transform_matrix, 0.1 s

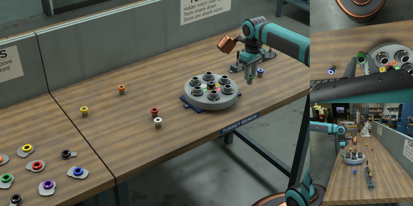R 496 -18 129, 0 -1 -100, -18 98 -1, 31. Base. Camera -675 1038 1102, 72 -37 -59, -47 -88 -3
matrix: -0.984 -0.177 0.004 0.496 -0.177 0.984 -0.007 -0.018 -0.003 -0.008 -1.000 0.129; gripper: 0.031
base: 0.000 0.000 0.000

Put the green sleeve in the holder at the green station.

matrix: -0.984 -0.177 0.005 0.524 -0.177 0.984 0.000 0.043 -0.005 -0.001 -1.000 0.138; gripper: 0.021
